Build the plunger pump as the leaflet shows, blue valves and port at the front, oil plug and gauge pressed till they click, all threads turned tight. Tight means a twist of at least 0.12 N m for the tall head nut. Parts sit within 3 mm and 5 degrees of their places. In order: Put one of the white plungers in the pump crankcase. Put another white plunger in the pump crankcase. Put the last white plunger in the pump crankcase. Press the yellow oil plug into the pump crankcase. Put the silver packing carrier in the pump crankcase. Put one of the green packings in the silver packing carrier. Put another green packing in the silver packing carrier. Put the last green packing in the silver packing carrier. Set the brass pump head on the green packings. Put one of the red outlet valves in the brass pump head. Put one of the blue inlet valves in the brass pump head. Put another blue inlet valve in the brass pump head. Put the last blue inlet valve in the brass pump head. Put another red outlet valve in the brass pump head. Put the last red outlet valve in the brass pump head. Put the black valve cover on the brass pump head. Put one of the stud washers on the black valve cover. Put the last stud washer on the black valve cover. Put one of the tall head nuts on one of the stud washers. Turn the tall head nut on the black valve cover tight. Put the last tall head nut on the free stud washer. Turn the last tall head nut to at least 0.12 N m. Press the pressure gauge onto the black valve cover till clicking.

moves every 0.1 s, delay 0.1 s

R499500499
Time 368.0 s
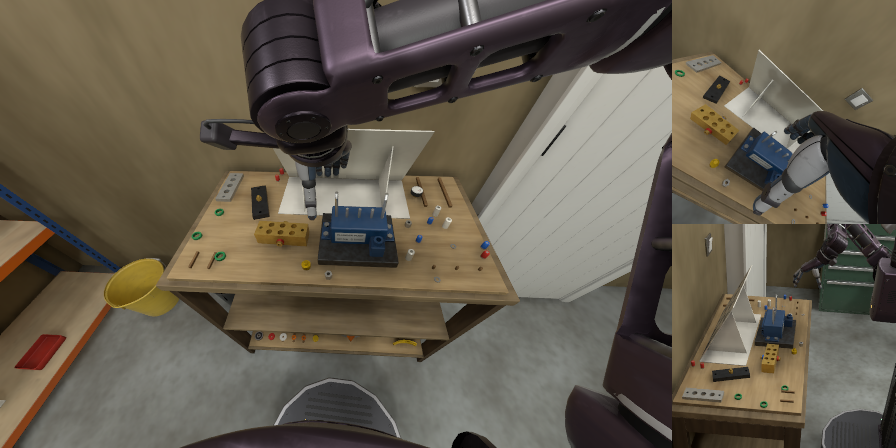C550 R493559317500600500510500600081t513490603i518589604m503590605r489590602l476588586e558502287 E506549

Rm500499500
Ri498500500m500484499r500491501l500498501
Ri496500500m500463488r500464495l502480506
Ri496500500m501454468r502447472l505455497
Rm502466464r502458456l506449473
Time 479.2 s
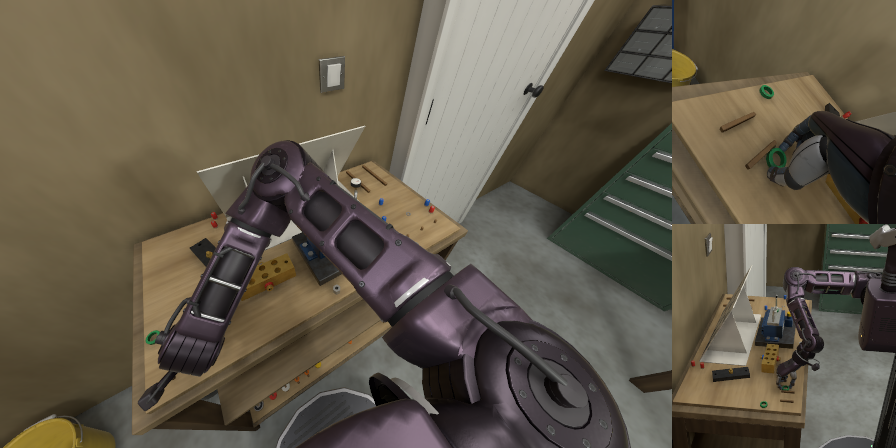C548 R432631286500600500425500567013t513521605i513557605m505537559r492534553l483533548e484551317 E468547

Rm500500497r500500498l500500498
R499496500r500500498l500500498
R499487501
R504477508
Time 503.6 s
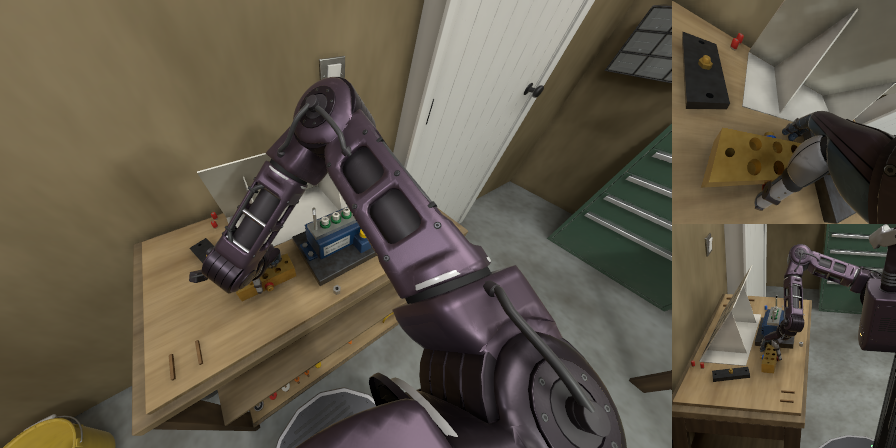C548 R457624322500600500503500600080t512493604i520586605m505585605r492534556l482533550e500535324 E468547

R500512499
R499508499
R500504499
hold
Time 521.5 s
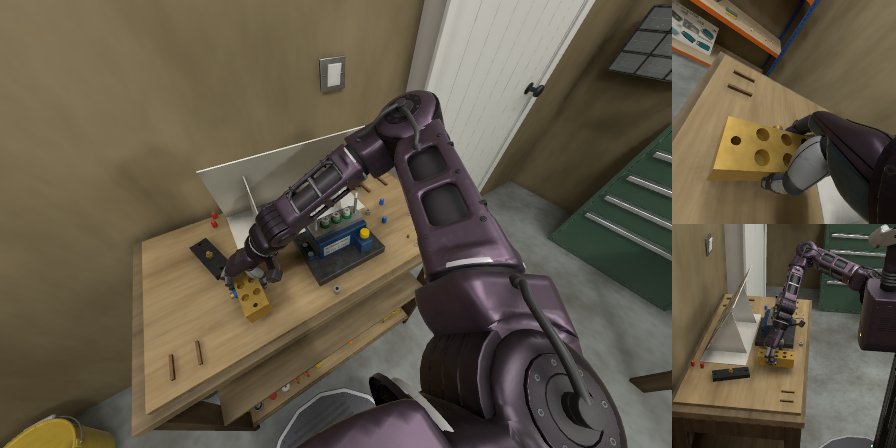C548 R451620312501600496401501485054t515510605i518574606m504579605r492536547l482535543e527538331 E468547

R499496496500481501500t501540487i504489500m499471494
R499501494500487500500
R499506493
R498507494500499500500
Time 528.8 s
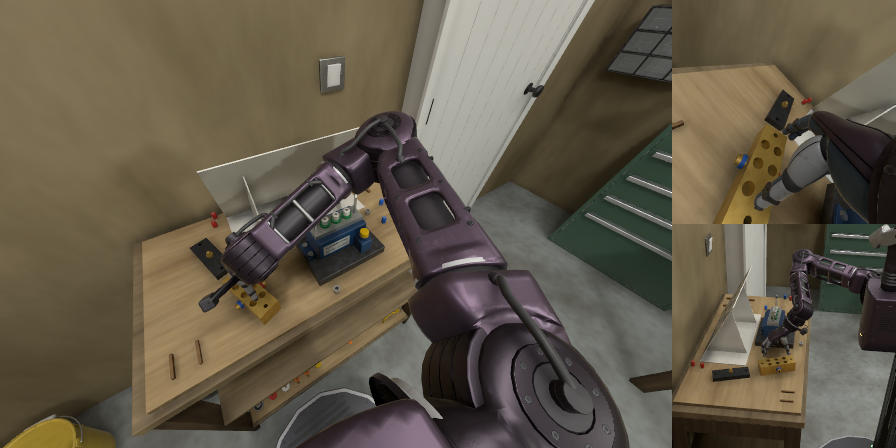C548 R450613311496600497433500574081t512493604i520586605m506586605r491534556l482533550e519546332 E468547

R499499498501519499500e472476488
R500498498501520499500e471476485
R500499499500520498500e472476483
R499499499500519498500e473477481
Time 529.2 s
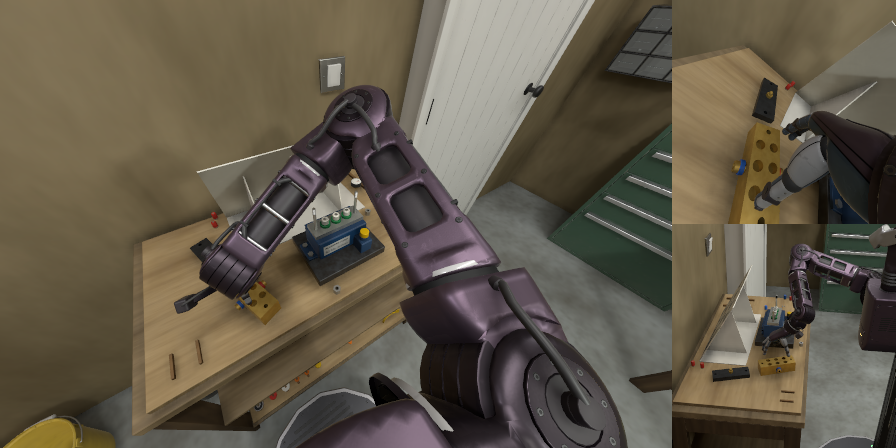C548 R450613311497600498456500590081t512493604i520586605m506586605r491534556l482533550e508536327 E468547

R499499499501519499500e474478480
R499498498501520499500e474478478
R499498498501520499500e477484480
R499499499500519499500e480488482
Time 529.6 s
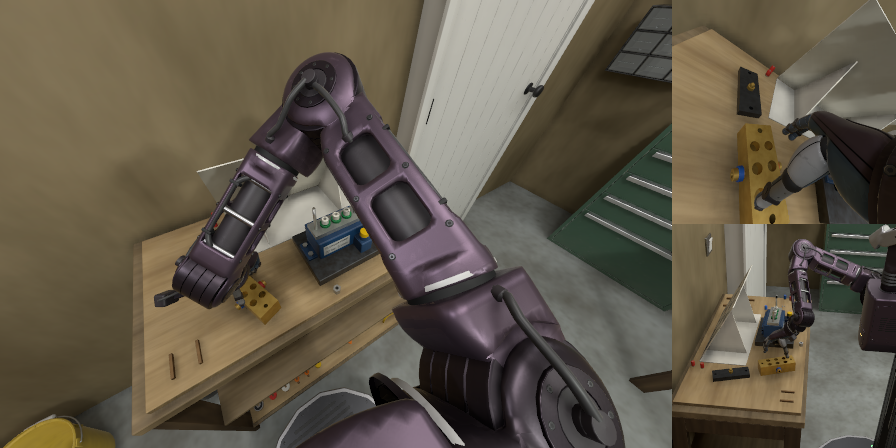C548 R450613311498600499483500598081t512493604i520586605m506586605r491534556l482533550e497527319 E468547

R500502499500518499500e482492484
R499505499501516499500
R499509499501510499500
R500511499
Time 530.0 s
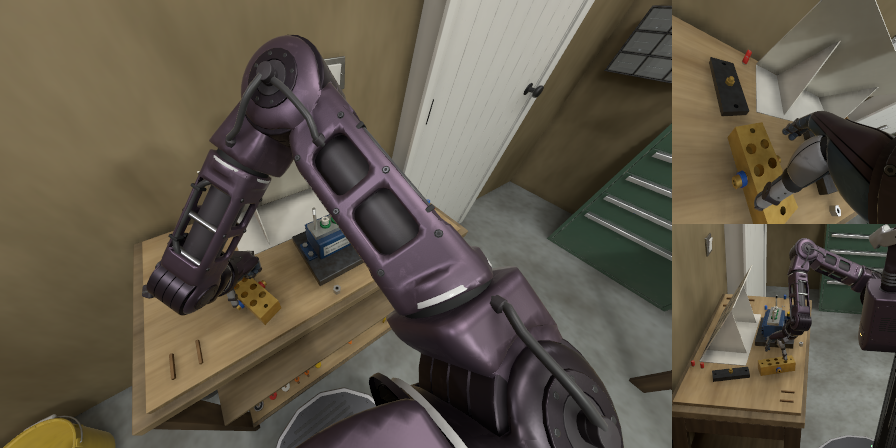C548 R450613311499600500509500600081t512493604i520586605m506586605r491534556l482533550e490524313 E468547

R501509499
R500505499
hold
hold
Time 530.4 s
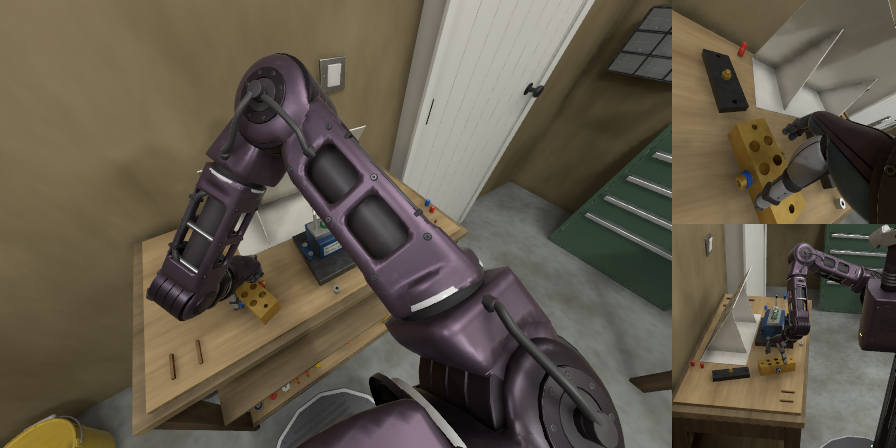C548 R450617311500600500512500599081t512493604i520586605m506586605r491534556l482533550e488527313 E468547

hold
R499506499500499500500
R498513498500498500500e497514504
R498517498e498520507
R499518499e498521507
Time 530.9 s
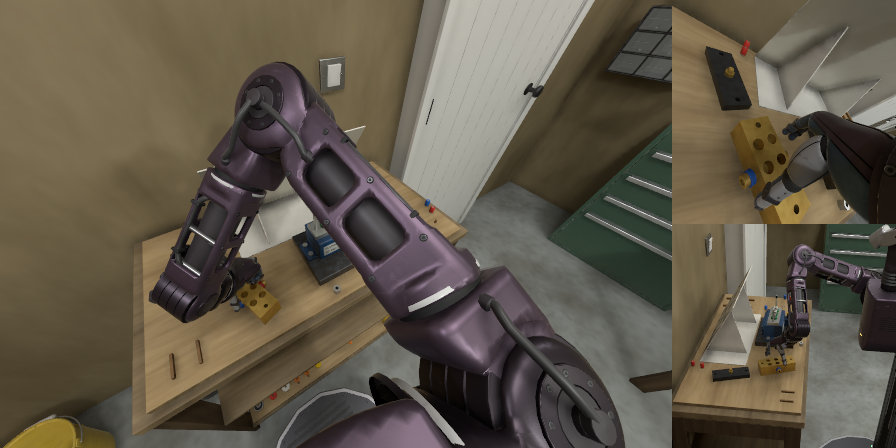C548 R449620310500600500511500599081t512493604i520586605m506586605r491534556l482533550e487530314 E468547

R500518499e499522507
R500516499
R500513499
R500509498i501498501
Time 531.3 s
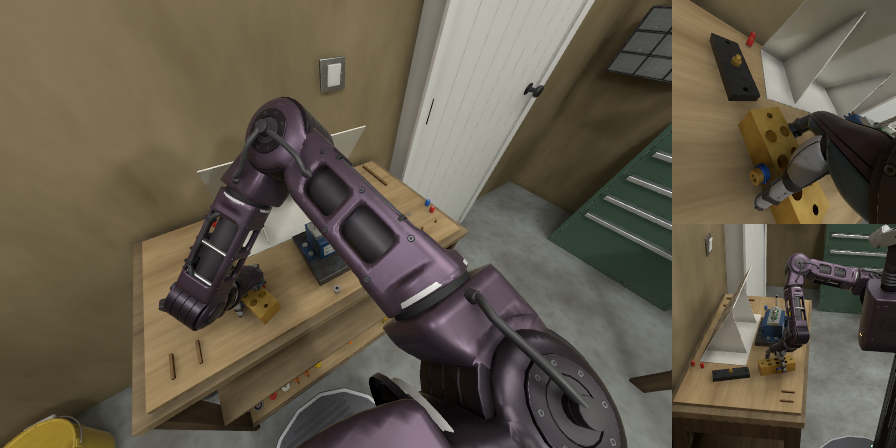C548 R449627310500600500510500599081t512493604i519587605m506586605r491534556l482533550e486539316 E468547

R500505498
Ri501496501
Ri501494502
hold
Ri501495501r500499500
R499502497t500505500i500497501m500495500
R499501497
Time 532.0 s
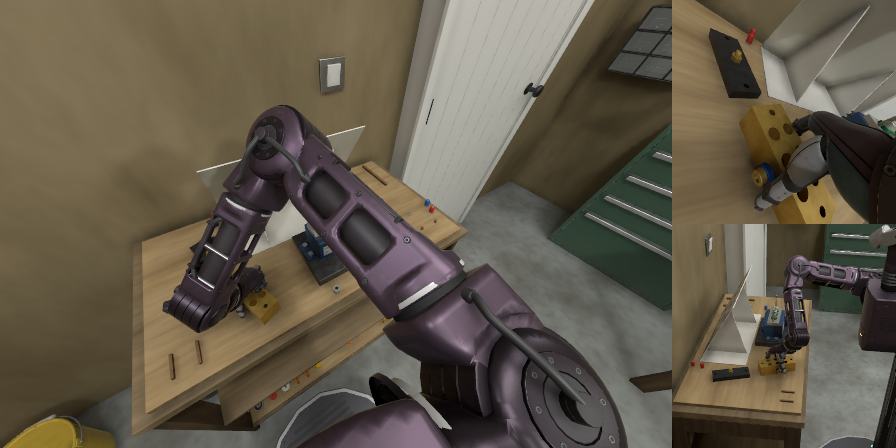C548 R449628311500600501511499599081t512493604i520588605m506586605r491534555l482533550e486539316 E468547

R499500497t500505500i500500501m500495500
Rt500505500m500495500
Rt500505500i500499500m500495500
Rt500505500m500495500r500501500
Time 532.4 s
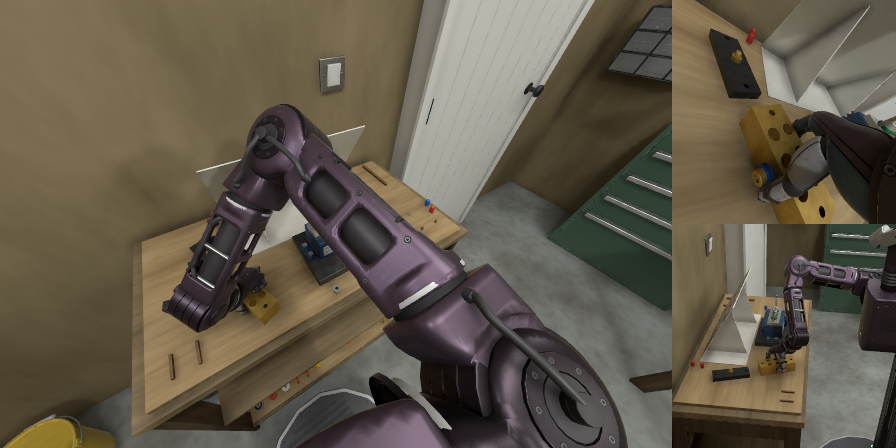C548 R449628311500600501511499599072t513500604i519590604m506579605r491533555l482533550e486539316 E468547

Rt500499500m500495500
Rm500495500
Rt501499500m500495500
Rm500495500
Rm500495500
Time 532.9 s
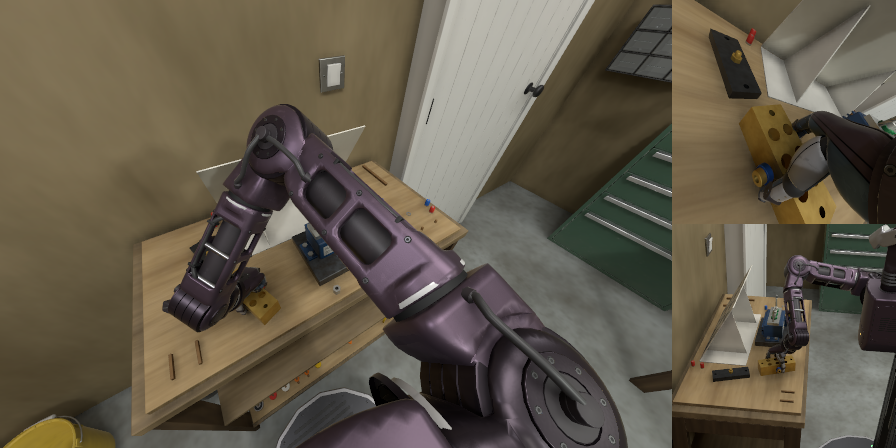C548 R449628311500600501511499599068t512500604i519590604m505571605r492534556l482533550e486539316 E468547

Rt501514501i501493503m500494499r500500499l500500499
Rt502529498i500485504m500488497r500500497l500500498
Rt503540493i500479504m499482495
Rt504535493m499481494l501500498
Rt504536492i500480503m499478494r500500498l501500498
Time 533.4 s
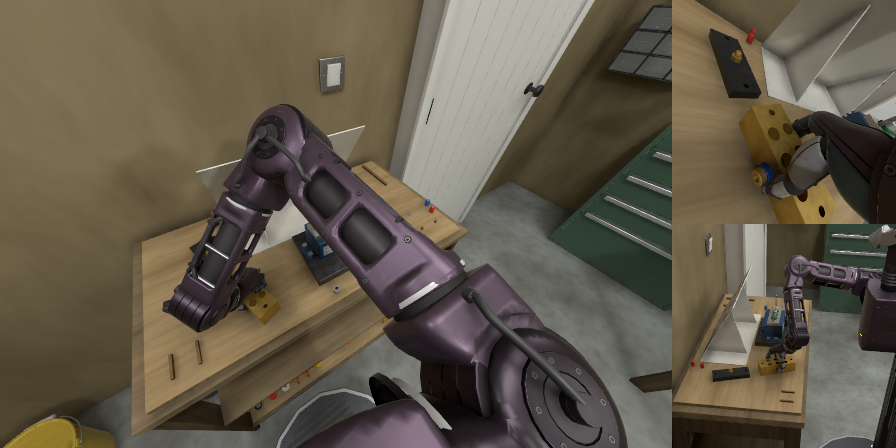C548 R449628311500600500511500599058t512507605i519585606m505570605r492534553l482533548e486539316 E468547

Rr500500498
Rt504536491i500483502r500500498l500500498
hold
Rt504537491i500486502r500500498l500500498
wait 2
Rr500501498l500501498
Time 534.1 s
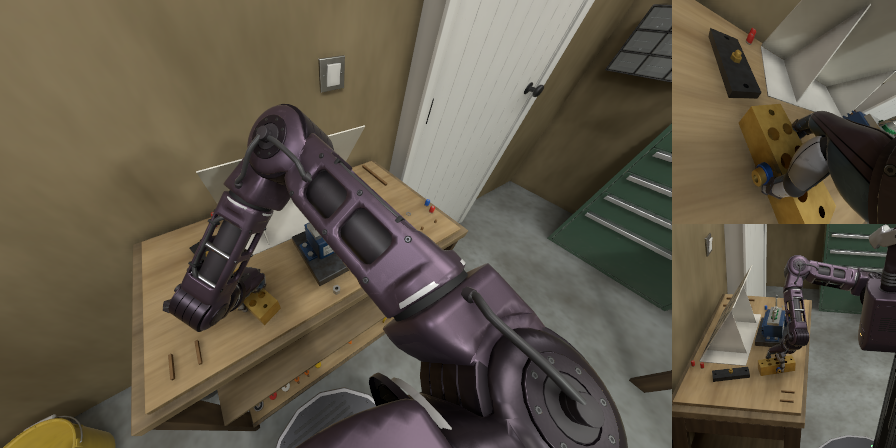C548 R449628311500600500510500599056t512506605i518581606m505569605r492534549l482533545e486539316 E468547

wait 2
R499499497
R499497497r500501499l500501500
R498496497
R498495497
R499493497
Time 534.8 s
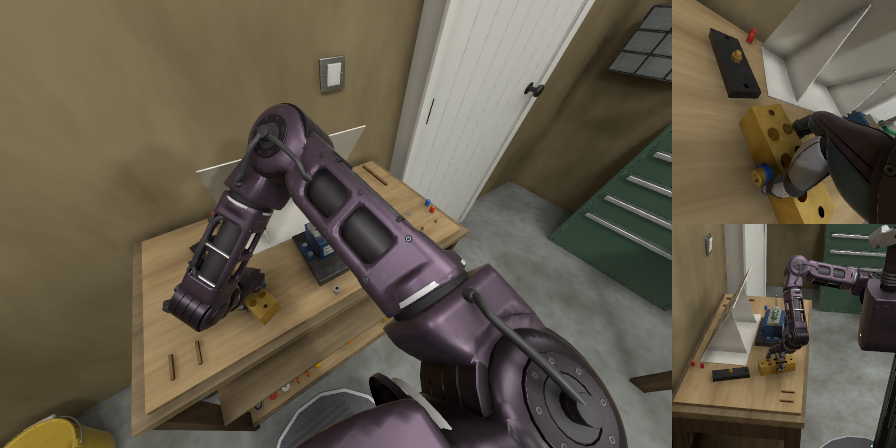C548 R449628310500600500510500599056t512506605i518582606m505569605r492536547l482535543e487539316 E468547

R499492497
R499491498
R499489499i500489502m499480494
R500487499e501488497
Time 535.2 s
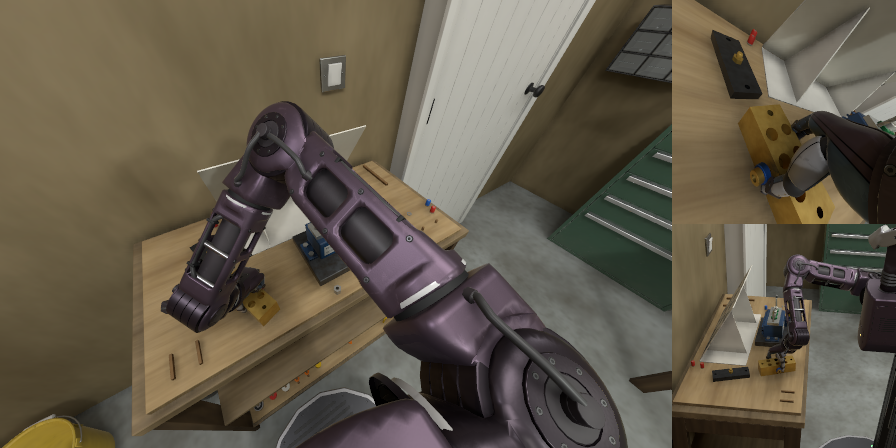C548 R449627310500600500510500599056t513506605i518580607m505568606r492536547l482535543e487538316 E468547

R500486499e501484496
Re500488496
R500487498
hold
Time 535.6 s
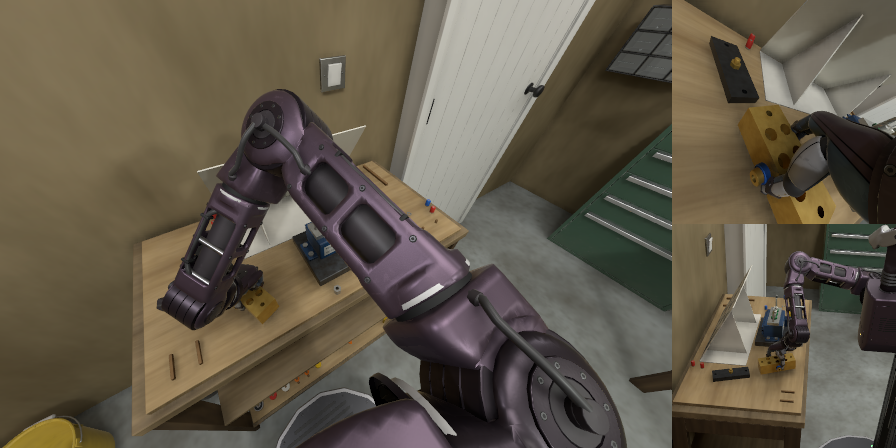C548 R449625310500600500510500599057t513506605i518582606m505568606r492536547l482535543e487535315 E468547

Ri501484502m499481494
hold
hold
hold
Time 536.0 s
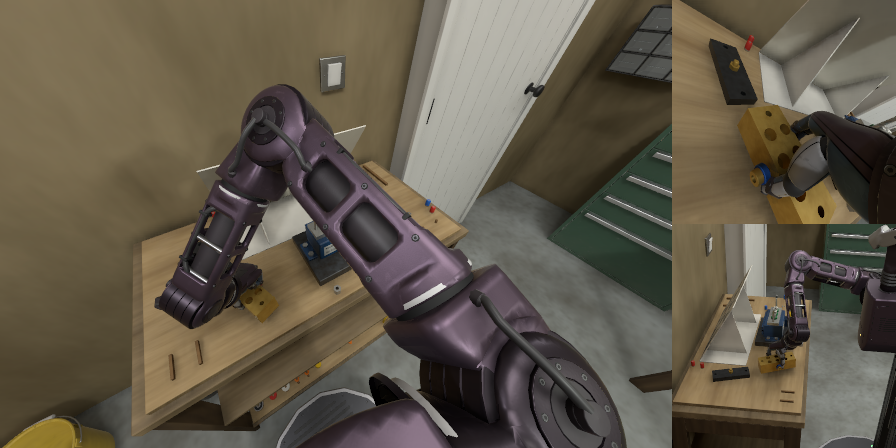C548 R449623310500600500510500599056t512506605i519580607m505568606r492536547l482535543e487534314 E468547

R505486502500496500500
R511476507500492500500
R517465512500487500500
R522458515499484501500
